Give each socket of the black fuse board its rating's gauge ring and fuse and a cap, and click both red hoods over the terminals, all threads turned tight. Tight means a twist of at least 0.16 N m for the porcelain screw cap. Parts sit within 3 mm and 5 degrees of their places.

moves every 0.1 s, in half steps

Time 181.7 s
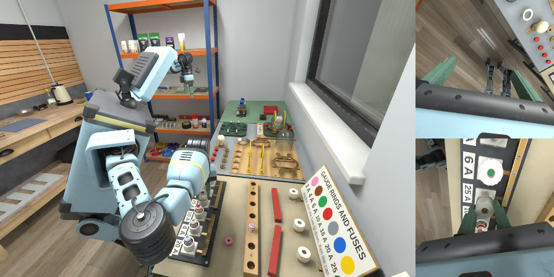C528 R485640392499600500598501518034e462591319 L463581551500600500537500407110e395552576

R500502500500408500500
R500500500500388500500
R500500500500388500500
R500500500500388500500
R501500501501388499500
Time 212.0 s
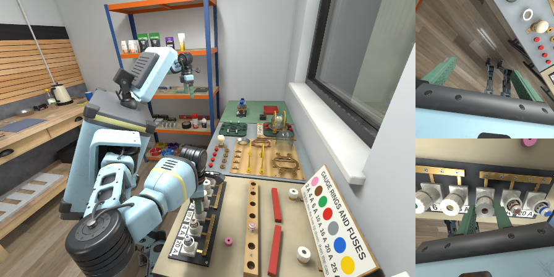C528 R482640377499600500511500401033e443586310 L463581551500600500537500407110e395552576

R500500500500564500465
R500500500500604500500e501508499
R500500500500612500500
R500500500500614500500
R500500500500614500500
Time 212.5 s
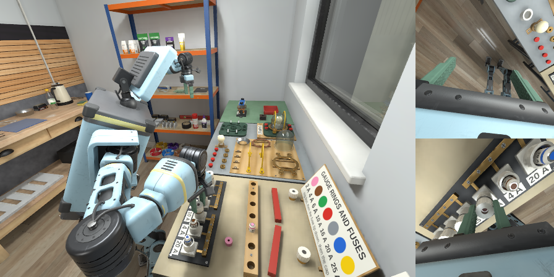C528 R482640377499600500425499434032e444587310 L463581551500600500537500407110e395552577

R500500500500612500500
R500500500500612500500
R500500500500614500500
R500500500500614500500
R500500500500612500500e501504501
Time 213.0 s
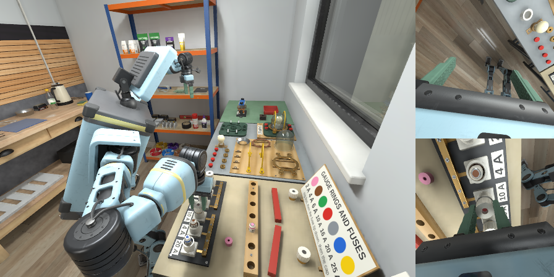C528 R482640377499600500402499522032e443585310 L463581551500600500537500407110e395552577

R501500501500612500500
R501500501500612500500
R501500501500614500500
R501500501500614500500
R503500500500614500500e503506500
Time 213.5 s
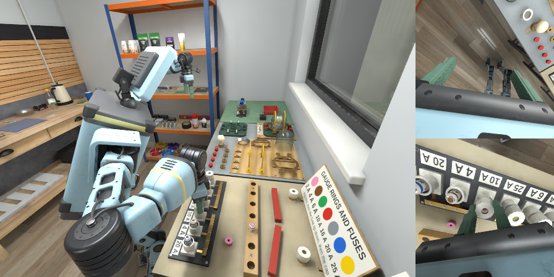C528 R482640377499600500480500598032e443585310 L463581551500600500537500407110e395552577

R501500499500612500500
R501500499500612500500
R501500499500612500500
R501500499500614500500
R501500499500616500500
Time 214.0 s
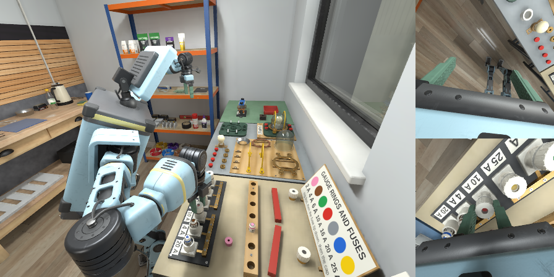C528 R482640377499600500573500568034e443586310 L463581551500600500537500407110e394551577

R501500499500618500500
R500500500500618500500e501502501
R500500500500608500500
R500500500500570500500
R501500501500528500500
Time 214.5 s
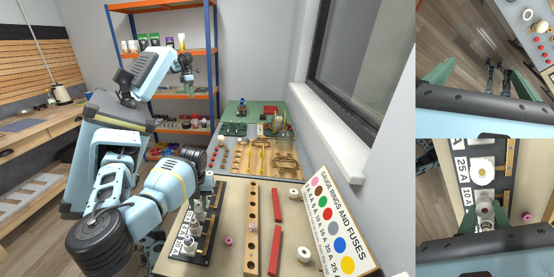C528 R482640377499600500600501493032e444585310 L463581551500600500537500407110e395552577

hold
hold
R500500500500506500512
hold
hold
hold
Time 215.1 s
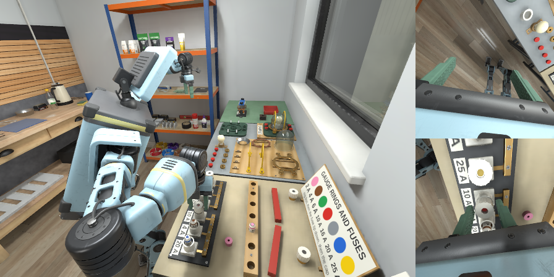C528 R482640377499600500600501491044e444585310 L463581551500600500537500407110e395552577

hold
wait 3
R500502500
hold
hold
hold
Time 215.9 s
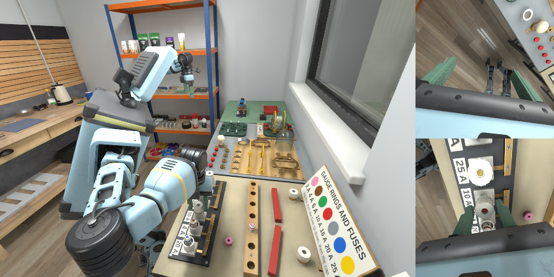C528 R482641377499600500600501490044e444585310 L463581551500600500537500407110e395552577

R500486500
R501470499500498500503
R510458496500492500500
R521454491500480500500
R542466480500454500500
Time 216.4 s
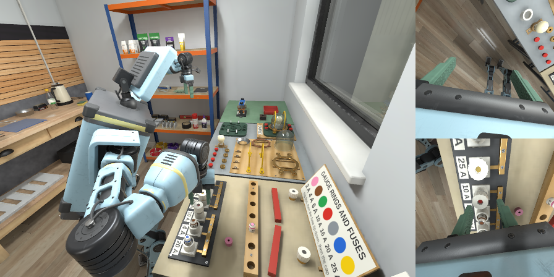C528 R484632376499600500600501497047e444585311 L463581551500600500537500407110e395552577

R560482471500426500500
R565496467500410500500
R562502469500406500500
R559504472500404500500
R559504472500402500500
